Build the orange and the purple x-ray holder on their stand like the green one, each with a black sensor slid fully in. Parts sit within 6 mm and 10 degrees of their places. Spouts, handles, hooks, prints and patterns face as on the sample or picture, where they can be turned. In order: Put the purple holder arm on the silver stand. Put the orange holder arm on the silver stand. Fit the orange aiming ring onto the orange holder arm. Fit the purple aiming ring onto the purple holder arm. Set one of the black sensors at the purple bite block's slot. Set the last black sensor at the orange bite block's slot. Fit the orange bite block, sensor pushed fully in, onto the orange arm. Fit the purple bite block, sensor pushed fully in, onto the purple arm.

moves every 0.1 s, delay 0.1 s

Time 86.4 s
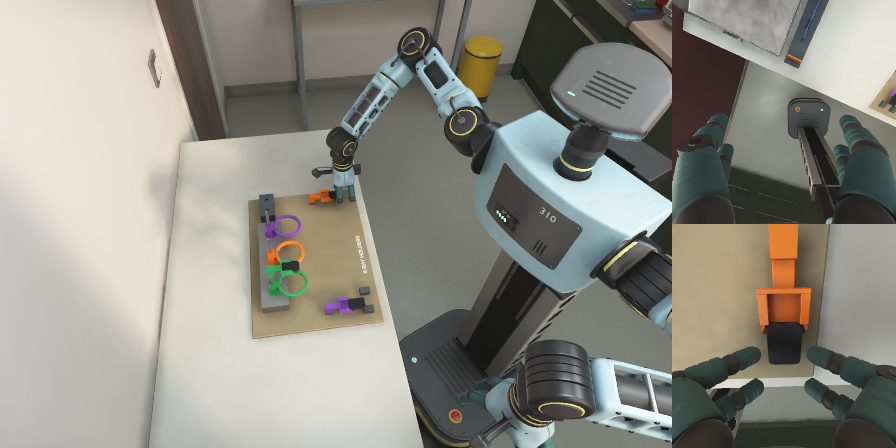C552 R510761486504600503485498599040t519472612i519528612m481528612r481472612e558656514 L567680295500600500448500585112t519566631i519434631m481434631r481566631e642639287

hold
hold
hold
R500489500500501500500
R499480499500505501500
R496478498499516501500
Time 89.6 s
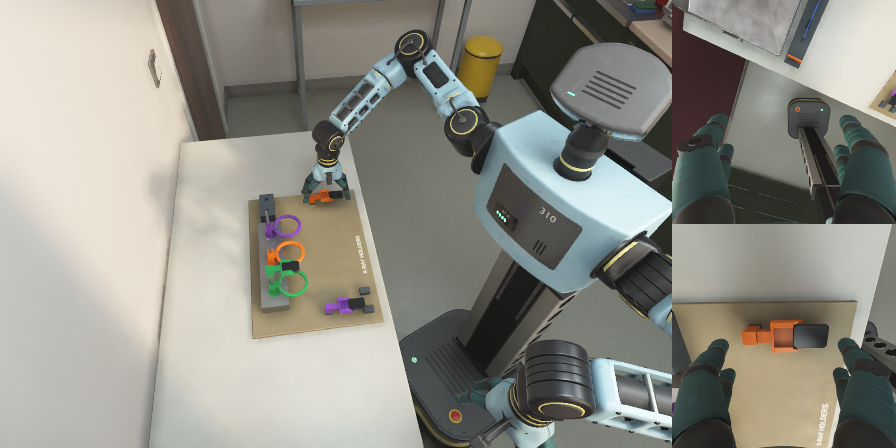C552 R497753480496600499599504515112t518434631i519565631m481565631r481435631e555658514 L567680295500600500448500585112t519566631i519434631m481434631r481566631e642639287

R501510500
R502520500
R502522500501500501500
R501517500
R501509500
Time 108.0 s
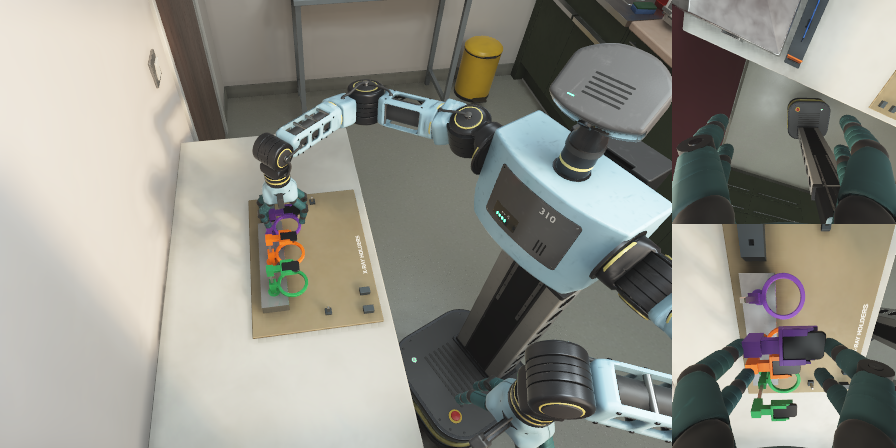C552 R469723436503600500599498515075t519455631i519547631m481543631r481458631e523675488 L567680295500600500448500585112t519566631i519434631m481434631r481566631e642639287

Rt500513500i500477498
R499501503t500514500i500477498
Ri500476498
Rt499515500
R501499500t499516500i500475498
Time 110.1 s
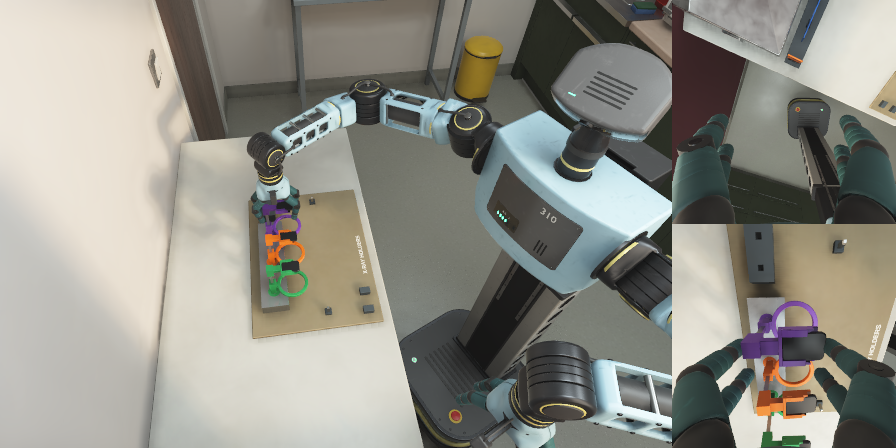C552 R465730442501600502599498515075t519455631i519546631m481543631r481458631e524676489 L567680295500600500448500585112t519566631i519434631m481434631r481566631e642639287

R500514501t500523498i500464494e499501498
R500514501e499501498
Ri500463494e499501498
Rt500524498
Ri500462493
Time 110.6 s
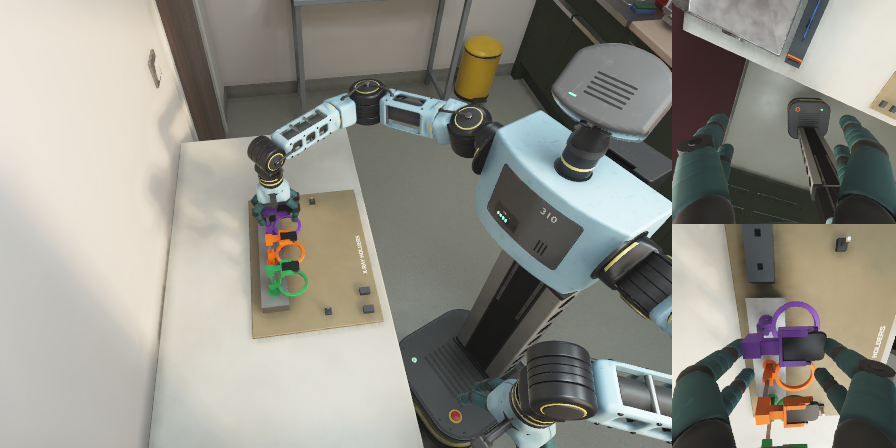C552 R465733442501600502599498515074t519456631i519546631m481543631r481458631e524676489 L567680295500600500448500585112t519566631i519434631m481434631r481566631e642639287

Ri500461493
Rt499525498
Rt500489500i500509500m500512500r500488500
Rt500474499i500524499m500523500r500476500
Rt500472498i500526498r500479500
Rt500484498i500519498m500514499r500485499
Rt500499500i500504500
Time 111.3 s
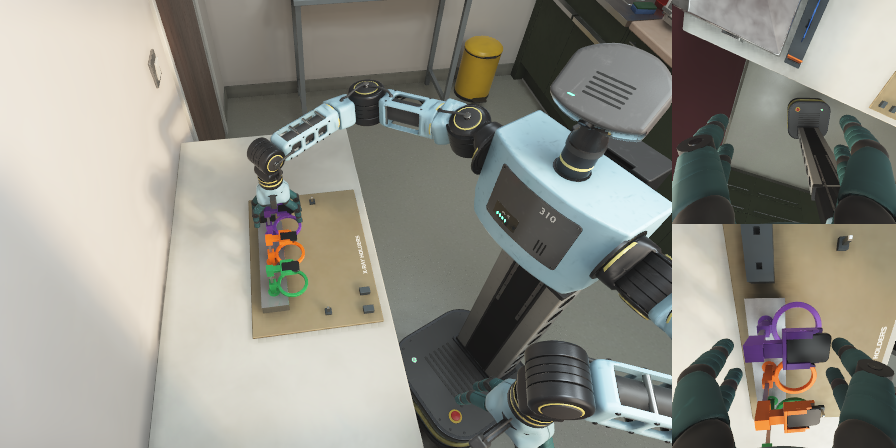C552 R465734442502600502599498515112t519434631i519563631m481560632r481440632e524676489 L566680295500600500448500585112t519566631i519434631m481434631r481566631e642639287

Rt500505501i500497501
R502499500
hold
hold
R503490501t500503501i500496501m500497501r500504501
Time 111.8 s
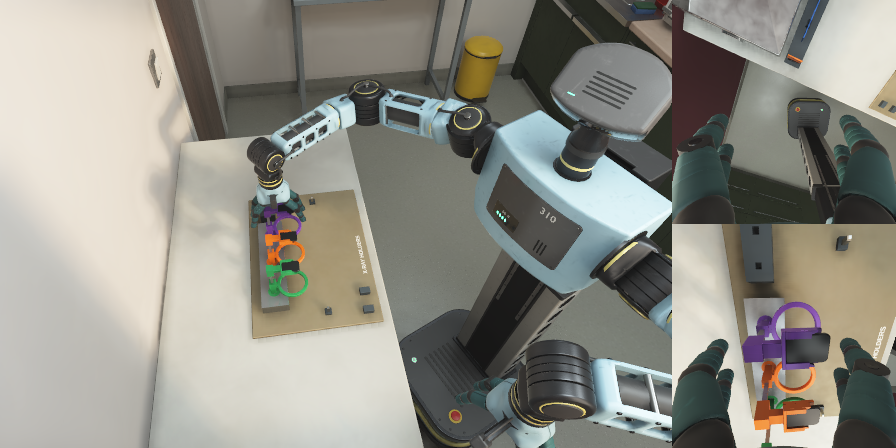C552 R465734442502600501599497515112t519434631i519566631m481565631r481434631e524676489 L567680295500600500448500585112t519566631i519434631m481434631r481566631e642639287

R506480501t500509503i500487504m500487504r500513504
R512468502t500504502i500495502m500495502r500505502
R519461503500500501500t500509502i500487503m500487503r500513503
R525457504499500501500t500499499i500500499m500501499r500500499
R528457504499500502500t500505501i500491502m500492502r500509502
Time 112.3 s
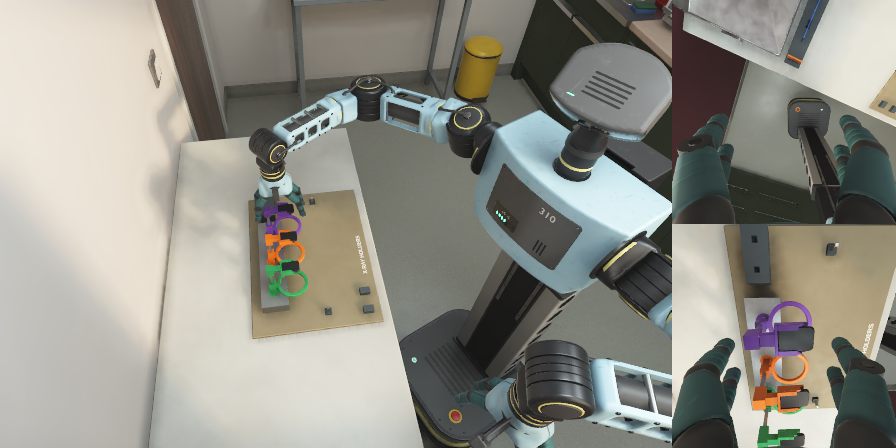C552 R468726443502600501599498515101t519441633i519558634m481557634r481442634e526674491 L567680295500600500448500585112t519566631i519434631m481434631r481566631e642639287

R526465504t500494498i500508497m500509497r500492497
R521475503t500495498m500508497
R514486502
Rm500504498
hold
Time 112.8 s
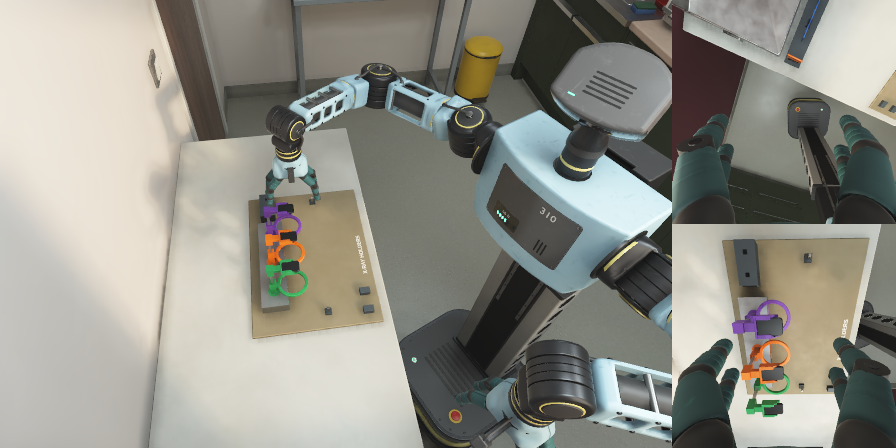C552 R477713444500600500599500515107t519438631i519561632m481562632r481439632e531670498 L567680295500600500448500585112t519566631i519434631m481434631r481566631e642639287

hold
hold
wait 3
R502499499
hold
hold
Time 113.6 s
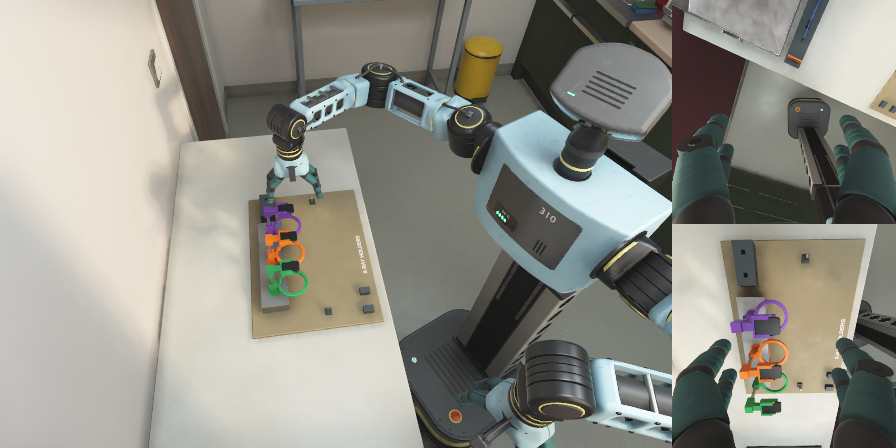C552 R478712444500600500599500515109t519437631i519562631m481563631r481437631e531670498 L567680295500600500448500585112t519566631i519434631m481434631r481566631e642639287

hold
hold
hold
hold
hold
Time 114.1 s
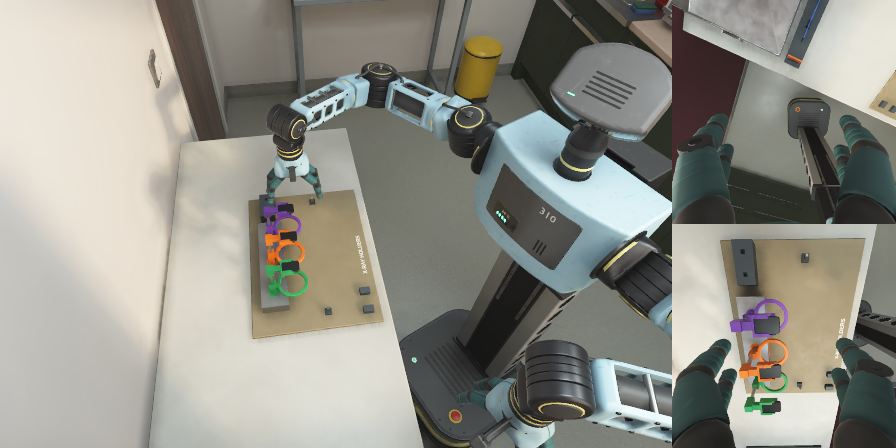C552 R478712444500600500599500515109t519437631i519562631m481563631r481437631e531670498 L567680295500600500448500585112t519566631i519434631m481434631r481566631e642639287

hold
hold
hold
hold
hold
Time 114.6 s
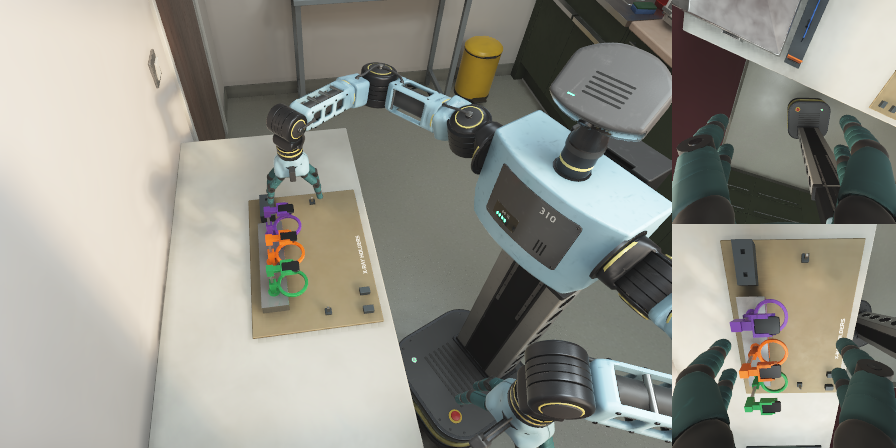C552 R478712444500600500599500515109t519437631i519562631m481563631r481437631e531670498 L567680295500600500448500585112t519566631i519434631m481434631r481566631e642639287

done
